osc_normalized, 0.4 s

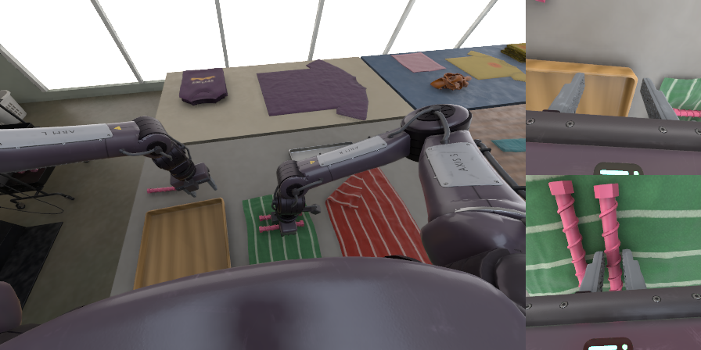R 315 -109 824, 0 0 -100, -100 -1 0, 22. L 462 160 896, 1 -17 -99, 14 -98 17, 70. Base. Head -8 56. Camera 126 -10 1461, 55 -8 -83, -14 -99 0

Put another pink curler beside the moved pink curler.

[0.052, 0.001, -0.028, 0.000, 0.000, 0.000, 0.33, 0.168, 0.446, -0.002, 0.090, 0.104, 0.789, -0.27, 0.000, 0.000, 0.000, 0.000, 0.000]
